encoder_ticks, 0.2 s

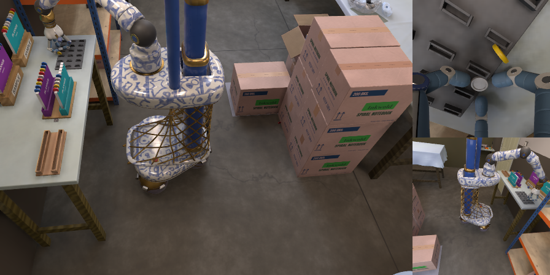R joints 43 60 17 75 -21 49 -20, 534 -306 769, -1 0 -100, 100 1 -1, 33, tips 0 -25 133, 21 12 132, -21 13 133. Torso joints 514. Base. Camera -21 1178 1915, -12 -58 -80, -99 12 6
2534,2733,2243,2897,1814,2602,1816,33,0,-25,133,21,12,132,-21,13,133,514,0,0,2048

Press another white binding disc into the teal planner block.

2535,2734,2242,2898,1813,2600,1816,32,0,-23,133,19,11,132,-20,11,133,514,0,0,2048
